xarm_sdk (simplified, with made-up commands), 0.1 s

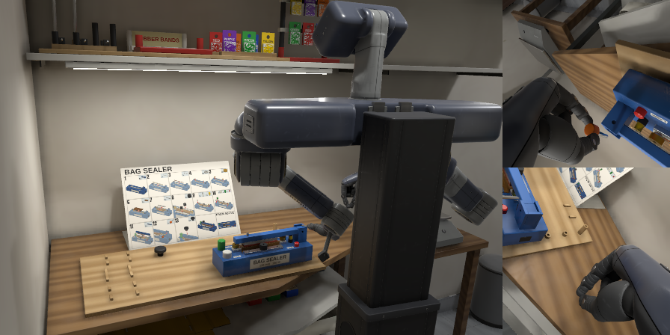R 473 -267 180, 0 0 -100, 70 71 0, 0, tips 11 45 123, 19 54 125, 6 44 68, -10 41 60, -22 40 54. L 383 -84 147, 94 27 -21, -14 86 49, 4, tips 15 -34 124, 16 -61 125, 6 -45 63, -10 -42 56, -22 -42 51. Base. Camera -737 489 657, 92 -29 -25, -30 -95 3
right.set_servo_cartesian([472.7, -266.9, 179.9, 179.8, 0.1, 135.5])
right.set_gripper_position(0)
right.move_thumb(10.7, 45.5, 123.2)
right.move_index(19.4, 53.9, 124.6)
right.move_middle(6.0, 43.8, 67.9)
right.move_ring(-9.8, 41.4, 60.0)
right.move_little(-21.7, 40.0, 54.5)
left.set_servo_cartesian([383.4, -84.1, 146.9, 113.2, 58.1, 126.0])
left.set_gripper_position(32)
left.move_thumb(15.3, -34.3, 124.0)
left.move_index(16.1, -60.9, 125.3)
left.move_middle(6.5, -44.8, 63.0)
left.move_ring(-10.0, -42.1, 56.2)
left.move_little(-21.9, -41.7, 51.1)
base.move(0.0, 0.0, 0.0)

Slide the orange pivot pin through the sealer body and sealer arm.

right.set_servo_cartesian([473.0, -266.7, 180.0, 179.8, 0.2, 135.5])
right.set_gripper_position(3)
right.move_thumb(13.3, 47.6, 123.3)
right.move_index(19.3, 52.9, 124.3)
right.move_middle(6.1, 43.7, 67.2)
right.move_ring(-9.9, 41.5, 60.0)
right.move_little(-21.3, 40.0, 54.6)
left.set_servo_cartesian([372.6, -84.6, 127.1, 99.8, 59.4, 109.9])
left.set_gripper_position(5)
left.move_thumb(18.3, -51.2, 119.0)
left.move_index(18.5, -44.5, 119.4)
left.move_middle(6.4, -44.3, 63.7)
left.move_ring(-10.0, -42.6, 55.6)
left.move_little(-21.4, -41.4, 51.1)
